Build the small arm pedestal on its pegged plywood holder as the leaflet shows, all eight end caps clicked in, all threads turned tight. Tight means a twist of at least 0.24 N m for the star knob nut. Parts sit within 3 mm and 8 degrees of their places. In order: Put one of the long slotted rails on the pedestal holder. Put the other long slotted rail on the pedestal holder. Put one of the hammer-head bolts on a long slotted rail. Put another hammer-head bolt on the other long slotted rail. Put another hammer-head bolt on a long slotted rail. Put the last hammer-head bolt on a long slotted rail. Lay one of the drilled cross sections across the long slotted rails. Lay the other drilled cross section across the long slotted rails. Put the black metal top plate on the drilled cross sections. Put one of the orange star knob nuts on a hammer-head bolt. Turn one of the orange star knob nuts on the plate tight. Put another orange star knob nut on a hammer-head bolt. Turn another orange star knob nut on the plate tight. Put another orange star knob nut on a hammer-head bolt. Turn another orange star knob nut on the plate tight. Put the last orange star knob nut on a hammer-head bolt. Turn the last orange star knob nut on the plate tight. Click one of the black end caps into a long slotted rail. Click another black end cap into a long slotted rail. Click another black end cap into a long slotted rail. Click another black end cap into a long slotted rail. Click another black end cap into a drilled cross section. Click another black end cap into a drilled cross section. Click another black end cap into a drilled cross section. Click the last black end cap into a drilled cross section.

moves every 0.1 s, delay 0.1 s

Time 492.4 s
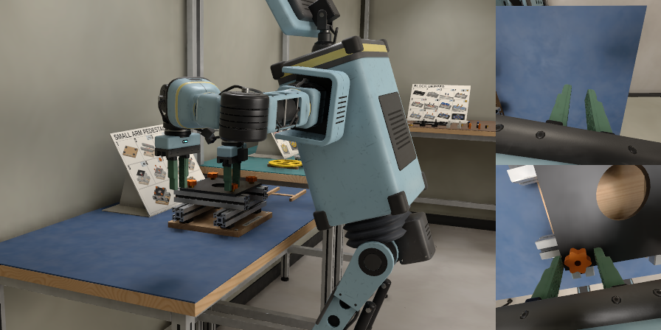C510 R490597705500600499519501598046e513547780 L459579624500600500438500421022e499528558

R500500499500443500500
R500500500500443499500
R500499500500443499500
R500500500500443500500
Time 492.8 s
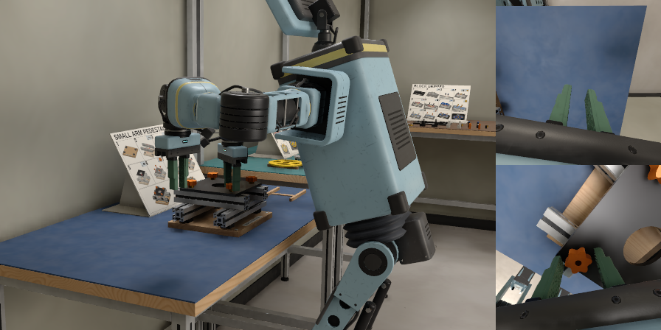C510 R490597705500600500429501570046e512543780 L459579624500600500438500421022e499528558

R500500500500443500500
R500500500500444500500
R500500500500443500500
R500500500500443499500
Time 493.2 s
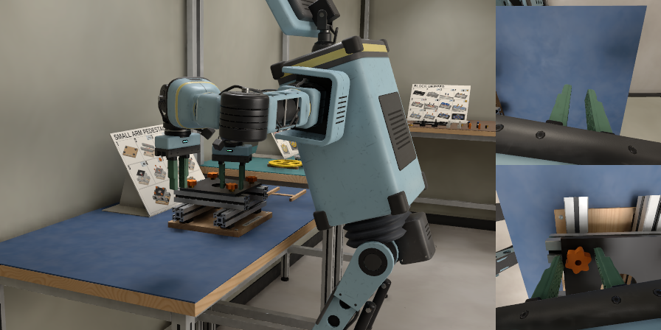C510 R490597705500600500400500502046e512539780 L459579624500600500438500421022e499528558

R500500500500443499500
R500500500499443500500
R500500500500443500500
R500500500500443500500
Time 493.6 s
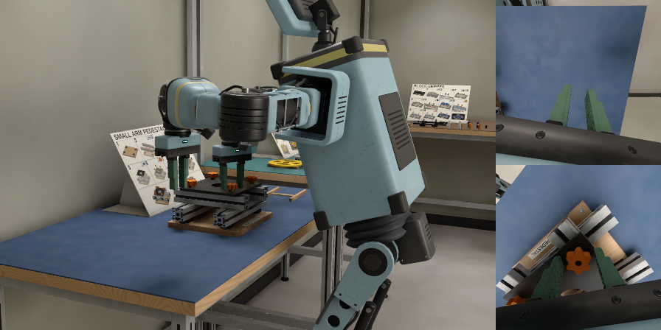C510 R490597705500600499434499425046e512537780 L459579624500600500438500421022e499528558

R500500500500443500500
R500499500500443500500
R499499500500443500500
R499500500500443500500
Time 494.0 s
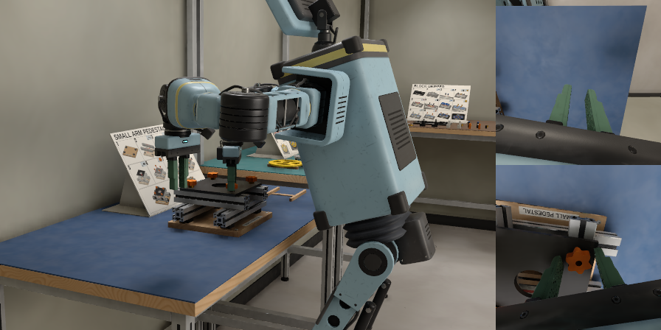C510 R490597705500600499515499401046e511534780 L459579624500600500438500421022e499528558

R500501500501442500500
R500500500501456500460
R500499500500479500460
R500500500500495500462
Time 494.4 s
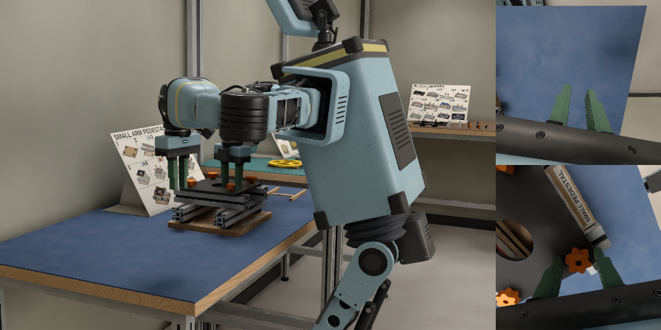C510 R490597705500600499577500436032e511533780 L459579624500600500438500421022e499528558

hold
R500500500500513500500
R500500500500536500500
R500500500500552500500
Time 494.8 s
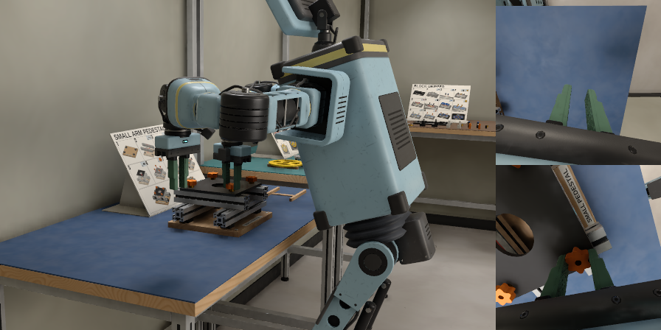C510 R490597705500600499567499426030e511534780 L459579624500600500438500421022e499528558

R500500500500557500500
R500500500499557500500
R500500500499558500500e501502501
R500500500500557500500
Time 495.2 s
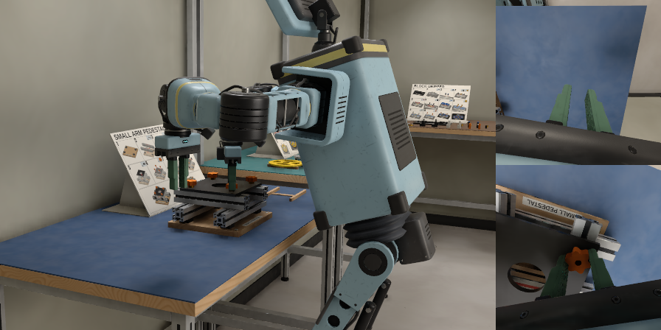C510 R490597705500600499488499401030e511535780 L459578624500600500438500421022e499528558

R500500500500557500500
R500500500500557501500
R500500500500557501500
R500501500500558501500
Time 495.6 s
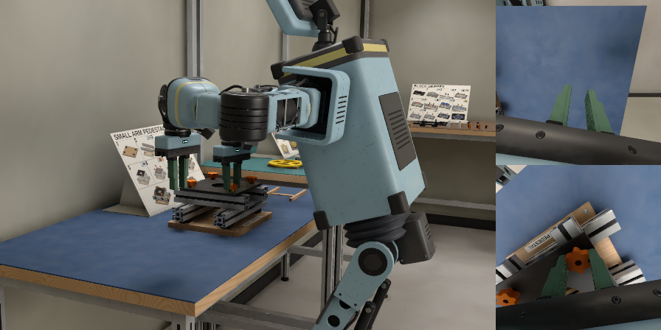C510 R490597705501600499416500445030e512538780 L459579624500600500438500421022e499527558

R499501500500558501500
R499501500500558501500
R499500500500557501500
R499501500501557501500
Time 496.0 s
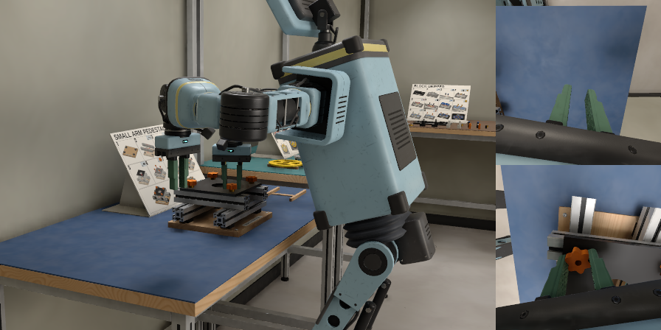C510 R490597705501600499408502540030e512541780 L459579624500600500438500421022e499527558

R499501500501557501500
R499501501501557501500
R500501501501557501500
R500501501501557501500
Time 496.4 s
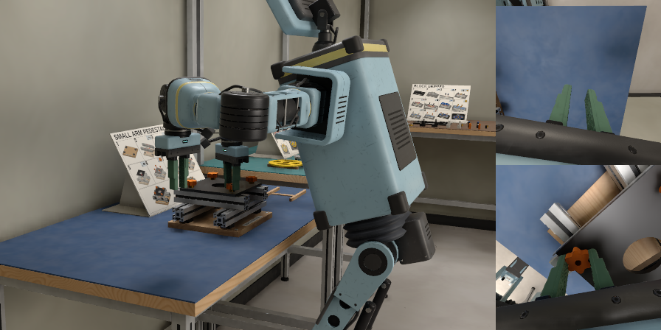C510 R490597705501600498461502592030e513545780 L459579624500600500438500421022e499527558

R500501501501558501500
R500501501502557500500
R500501501501557500500
R500501501501557500500
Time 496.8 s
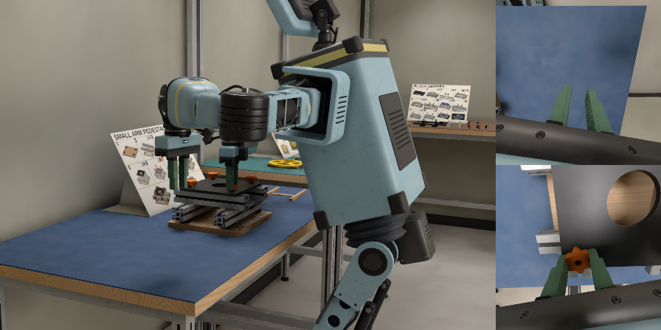C510 R490597705500600498545501589030e514550779 L459579624500600500438500421022e499527558

R500501501501558500500
R500501501501545500500
R500501501501521500500
hold
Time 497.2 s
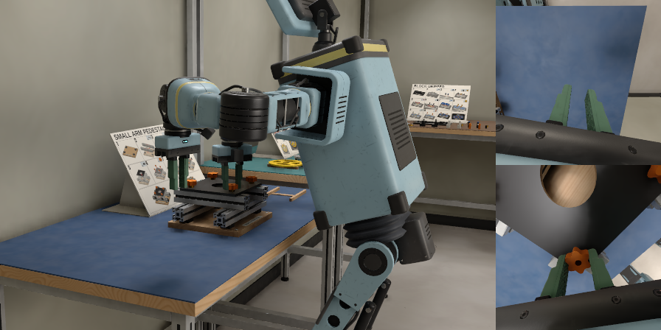C510 R490597705500600498593501537030e515553779 L459579624500600500438500421022e499527558

hold
R500501501501500500516
hold
hold
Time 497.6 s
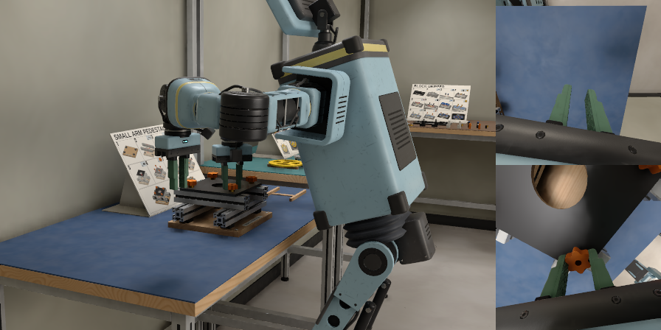C510 R490597705500600499594501535038e515553779 L459579624500600500438500421022e499527558

hold
R500499499500495500500
R500499499500475500500
R500500500500454499500
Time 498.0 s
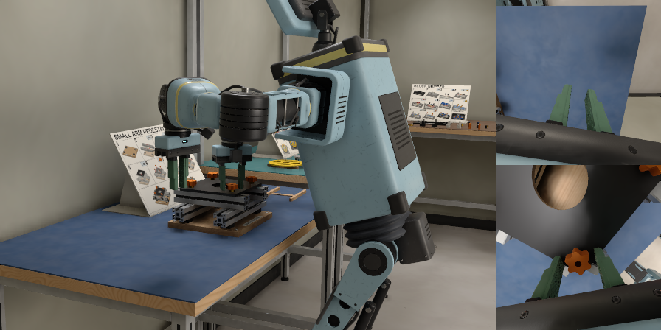C510 R490597705500600499590501543046e514552779 L459579624500600500438500421022e499527558

R500500500500445499500
R500500500500444500500
R500500500499443500500
R500500501500443500500
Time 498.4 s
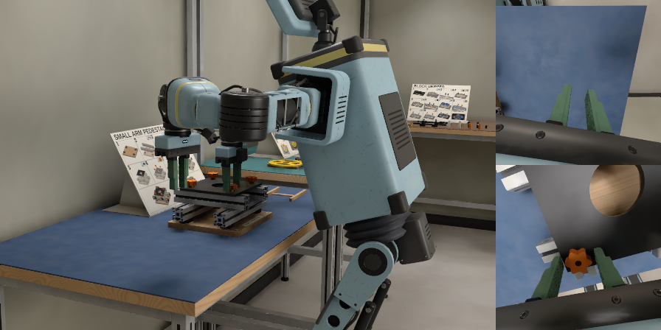C510 R490597705500600499530501595046e513547779 L459579624500600500438500421022e499527558

R500500500500442500500
R500500499500442500500
R500500500500443500500
R500499500500443500500
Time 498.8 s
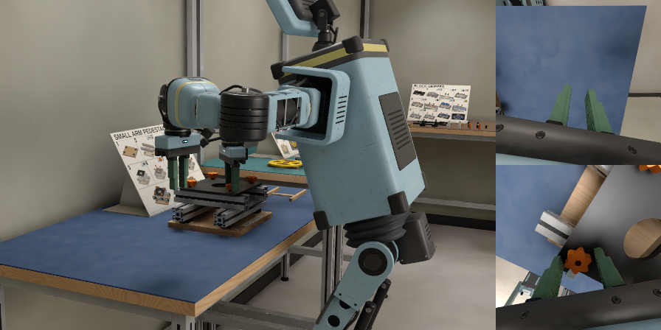C510 R490597705500600500437500578046e513543780 L459579624500600500438500421022e499527558

R500500500500443499500
R500500500500443499500
R500500500500443500500
R500500500499443500500
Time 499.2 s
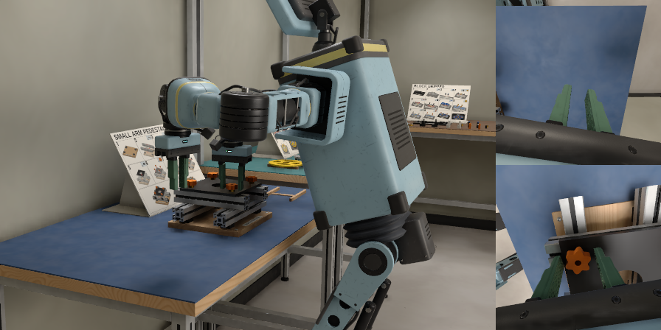C510 R490597705500600500401500513046e512540780 L459579624500600500438500421022e499527558

R500499500500443500500
R500500500500442500500
R500500500500443500500
R499500500500443500500
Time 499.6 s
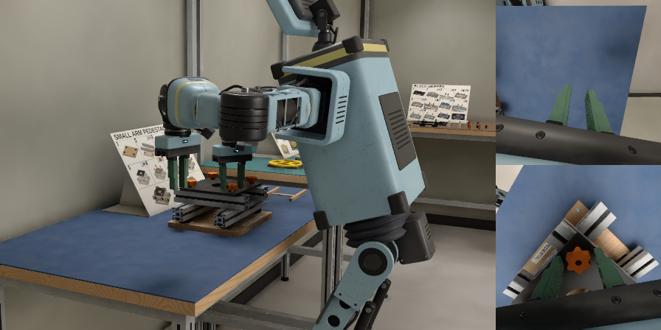C510 R490597705500600499434499425046e512537780 L459579624500600500438500421022e499527558

R500500500500443500500
R500500500500443499500
R500500500501442500500
R500500500500443500500
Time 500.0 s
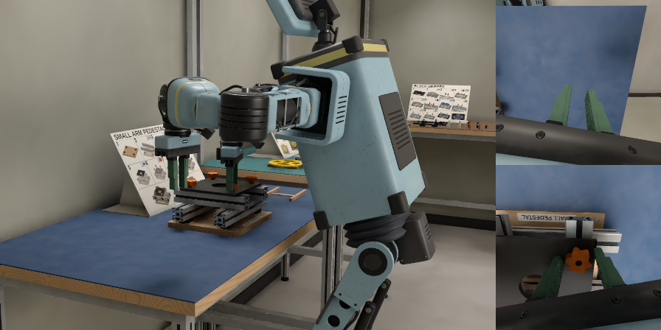C510 R490597705500600499504499400046e511534780 L459579624500600500438500421022e499527558

R500500500500443500500
R500500500500447500460
R500500500500467500460
R500500500500489500460
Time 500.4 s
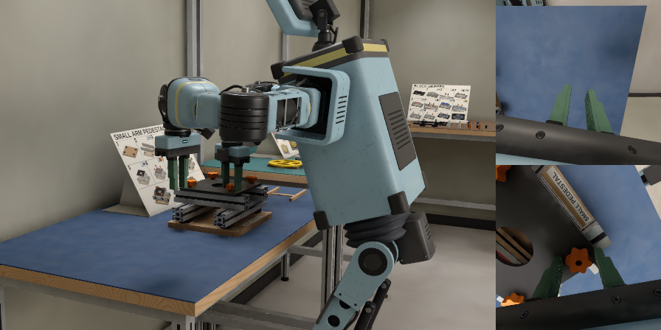C510 R490597705500600499575499434034e511533780 L459579624500600500438500421022e499527558

hold
R500500500500504500500
R500500500500524500500
R500500500500546500500
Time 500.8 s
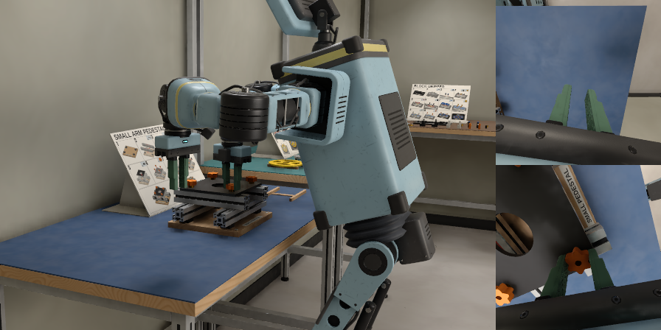C510 R490597705500600498573499431030e511533780 L459579624500600500438500421022e499527558

R500500500500555500500
R500500500500557500500
R500500500500557500500
R500500500500557500500e500502500
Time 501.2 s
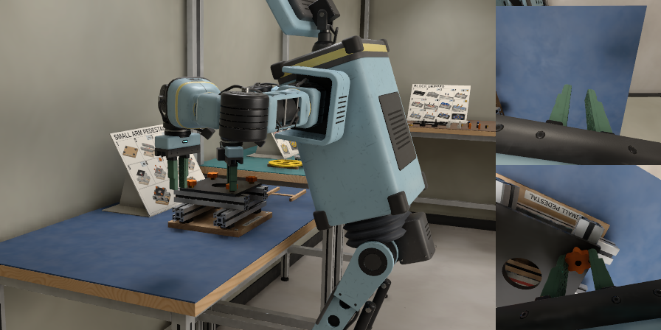C510 R490597705500600499498499400030e511536780 L459579624500600500438500421022e499527558

R500500500500557501500
R500500500500558501500
R500500500500557501500
R500500500500557500500
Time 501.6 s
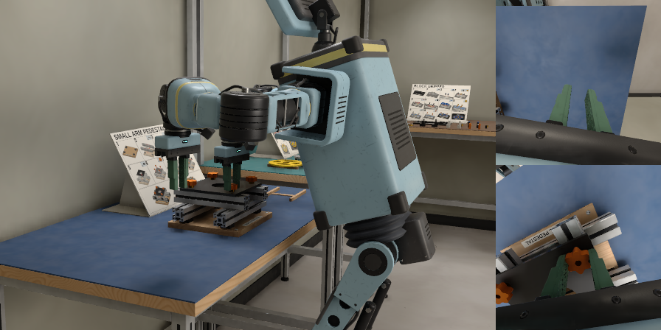C510 R490597705500600499422500437030e512537780 L459579624500600500438500421022e499528558

R500500500500557501500
R500500500500558501500
R500500500500558501500
R500500500500557501500
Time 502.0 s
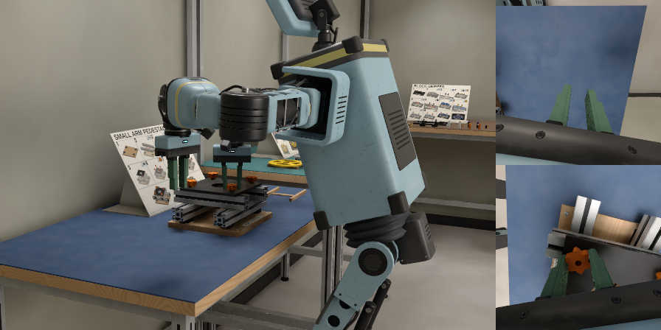C510 R490597705501600499402501519030e512541780 L459578624500600500438500421022e499528558

R500500500500557501500
R500500500500557501500
R499500500500557501500
R499500500501557501500
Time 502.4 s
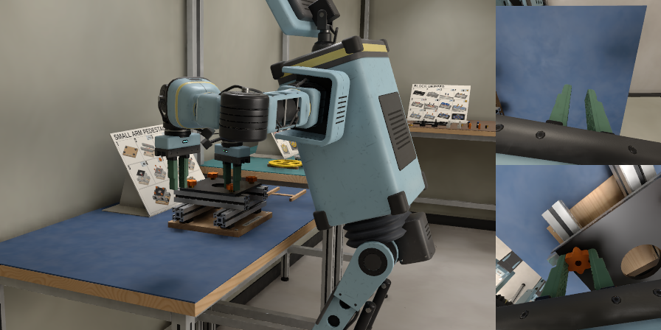C510 R490597705501600499451502587030e513545780 L459579624500600500438500421022e499528558

R500500501501557501500
R500500501501558501500
R500501501501557500500
R500501501501557500500
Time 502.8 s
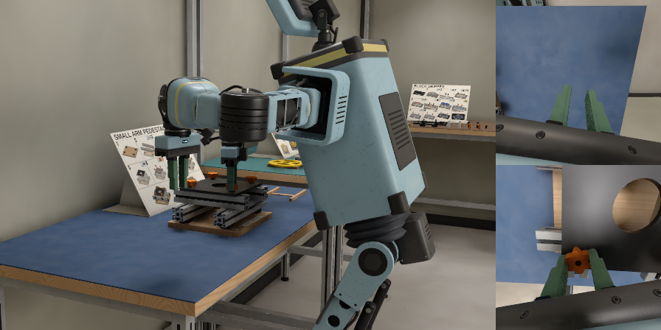C510 R490597705501600498545501589030e514549779 L459579624500600500438500421022e499528558

R500501501501557501500
R500500501501554500500
R500500501501534500500
hold
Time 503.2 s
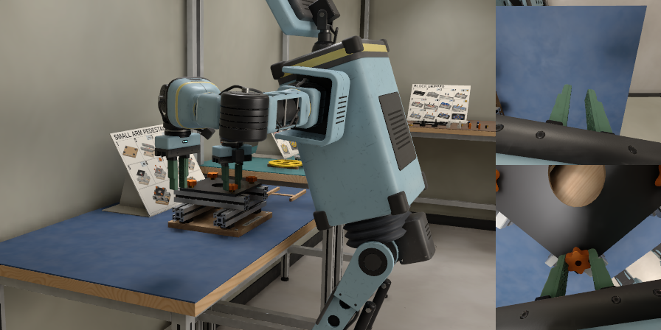C510 R490597705501600498592500539030e515554778 L459579624500600500438500421022e499528558

hold
hold
R500500501501500500516
hold
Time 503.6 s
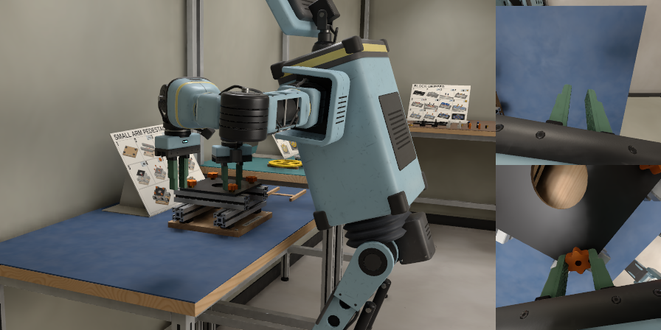C510 R490597705500600499593500536035e515554778 L459579624500600500438500421022e499528558

R500500500
hold
R500500500500487500500
R500500500500464500500
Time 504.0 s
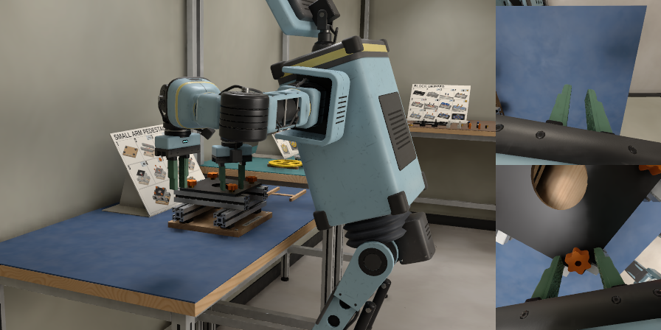C510 R490597705500600499590500543046e515553778 L459579624500600500438500421022e499528558

R500500500500448500500
R500500500500443500500
R500500500500443500500
R500500500500443499500
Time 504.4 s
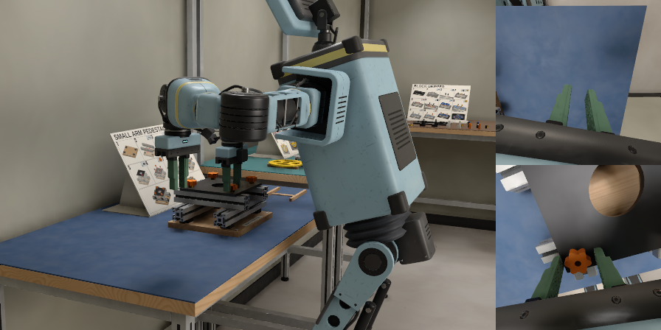C510 R490597705500600500520500598046e514548779 L459579624500600500438500421022e499528558

R500500500500443499500
R500499499499442500500
R500500500499442500500
R499500500500443500500
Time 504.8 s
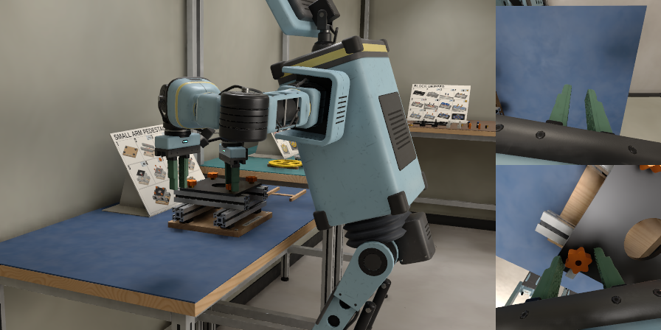C510 R490597705500600499446501584046e513544780 L459579624500600500438500421022e499528558

R500500500500443500500
R500500500500443500500
R500499500500443500500
R500500500500443500500
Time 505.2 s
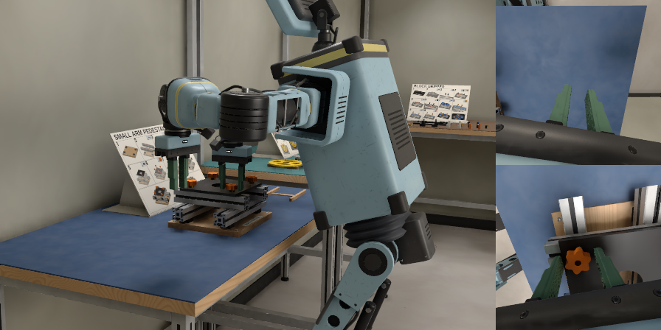C510 R490597705500600499401500513046e512540780 L459579624500600500438500421022e499528558

R500500500500443500500
R500500500500443499500
R500500500500443499500
R500500500500443500500
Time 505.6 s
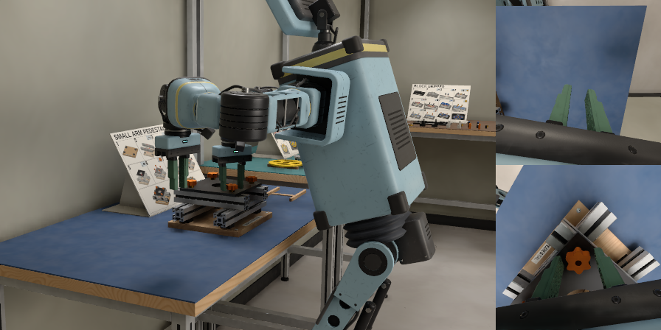C510 R490597705500600499426500432046e512537780 L459579624500600500438500421022e499528558

R500500500500443500500
R500500500500442500500
R500500500500443500500
R500500500500443500500
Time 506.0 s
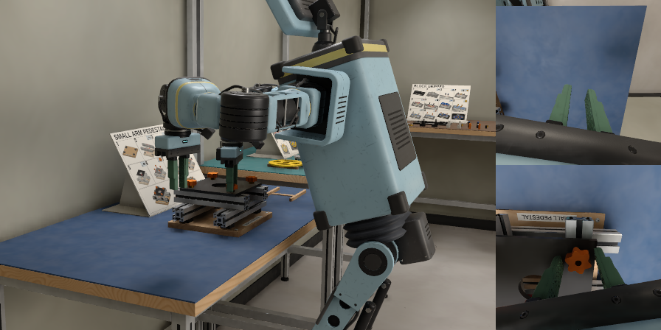C510 R490598705500600499505499400046e511535780 L459579624500600500438500421022e499528558

R500500500500443500500
R500500500500442500500
R500500500500455500460
R500499500500479500460
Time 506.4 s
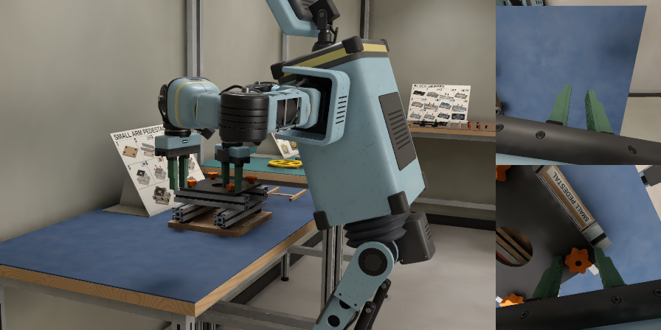C510 R490598705500600498575499434045e511533780 L459579624500600500438500421022e499528558

R500499500500495500460
R500500500500500500469
hold
hold
R500500500500513500500
